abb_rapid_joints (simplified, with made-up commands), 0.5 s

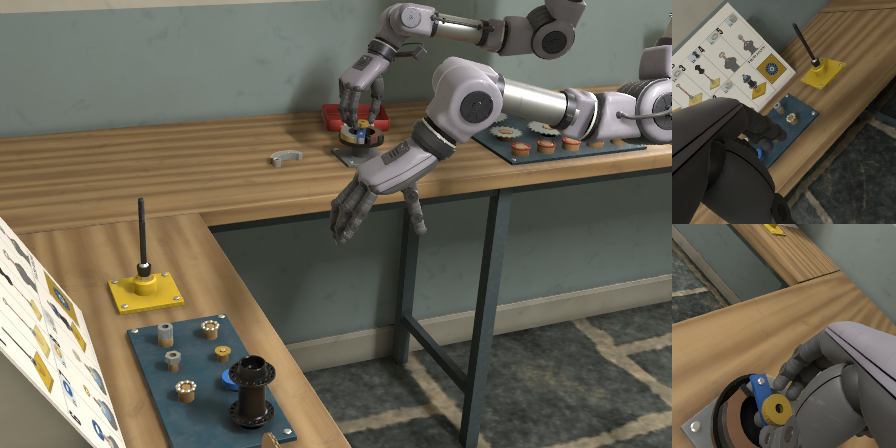R joints 6 14 94 34 -69 -34, 496 -298 868, -1 0 -100, 84 54 -1, 34, tips 15 22 124, 23 71 125, 5 71 126, -11 40 66, -27 37 59. L joints 22 22 83 23 -68 -3, 592 424 959, 0 0 -100, -100 0 0, 96, tips 15 12 123, 26 -105 124, 5 -106 125, -16 -106 122, -40 -102 103. Torso joints 570. Base. Camera 836 1590 1524, -14 -89 -43, -99 13 5
T_ROB_R: MoveAbsJ [6.0,13.8,93.6,33.7,-68.8,-33.7], v10, fine, tool0;
T_ROB_R: g_MoveTo 33.9;
T_ROB_R: Set_thumb [15.0,22.3,124.5];
T_ROB_R: Set_index [22.7,71.4,125.4];
T_ROB_R: Set_middle [5.0,71.0,125.8];
T_ROB_R: Set_ring [-11.3,40.1,65.7];
T_ROB_R: Set_little [-27.0,37.3,59.1];
T_ROB_L: MoveAbsJ [21.6,21.9,82.5,22.9,-67.6,-3.0], v10, fine, tool0;
T_ROB_L: g_MoveTo 96.0;
T_ROB_L: Set_thumb [15.0,12.0,123.1];
T_ROB_L: Set_index [25.9,-105.4,124.4];
T_ROB_L: Set_middle [5.0,-106.2,125.3];
T_ROB_L: Set_ring [-16.1,-106.3,121.7];
T_ROB_L: Set_little [-39.7,-102.0,103.2];
Set_torso [569.7];
Set_base [0.0,0.0,0.0];

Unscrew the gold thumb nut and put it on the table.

T_ROB_R: MoveAbsJ [3.4,-3.2,90.9,-22.0,-62.3,32.5], v500, fine, tool0;
T_ROB_R: g_MoveTo 34.4;
T_ROB_R: Set_thumb [15.2,21.9,124.5];
T_ROB_R: Set_index [22.7,72.0,125.5];
T_ROB_R: Set_middle [5.0,71.6,125.8];
T_ROB_R: Set_ring [-11.4,39.7,65.8];
T_ROB_R: Set_little [-27.3,37.4,59.0];
T_ROB_L: MoveAbsJ [21.6,21.8,82.5,22.8,-67.6,-3.0], v10, fine, tool0;
